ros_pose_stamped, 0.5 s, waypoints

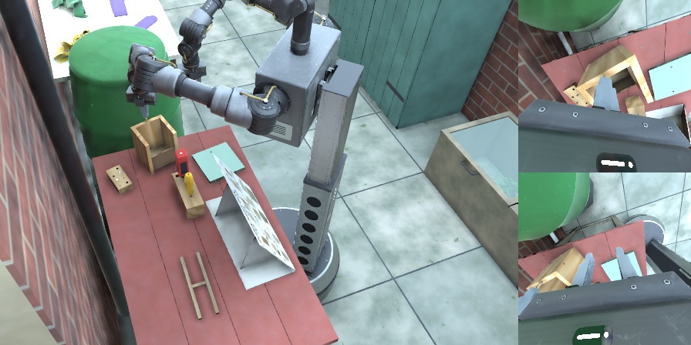R 508 -54 236, 0 0 -100, -75 -66 0, 40. L 616 146 211, 0 0 -100, -96 -27 0, 0. Base. Camera -359 1340 1576, 24 -61 -75, -91 -41 4
right_pose: {position: {x: 0.5076, y: -0.0540, z: 0.2360}, orientation: {x: 0.912, y: -0.410, z: -0.002, w: 0.001}}
right_gripper: {position: 0.0397}
left_pose: {position: {x: 0.6164, y: 0.1457, z: 0.2113}, orientation: {x: 0.797, y: -0.603, z: 0.000, w: 0.002}}
left_gripper: {position: 0.0000}
base: {forward: 0.0000, left: 0.0000, turn_left: 0.000}

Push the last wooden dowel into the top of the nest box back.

right_pose: {position: {x: 0.5077, y: -0.0538, z: 0.2360}, orientation: {x: 0.912, y: -0.410, z: -0.002, w: 0.001}}
left_pose: {position: {x: 0.6170, y: 0.1465, z: 0.1973}, orientation: {x: 0.798, y: -0.602, z: 0.003, w: 0.002}}
left_gripper: {position: 0.0002}
base: {forward: 0.0000, left: 0.0000, turn_left: -0.001}
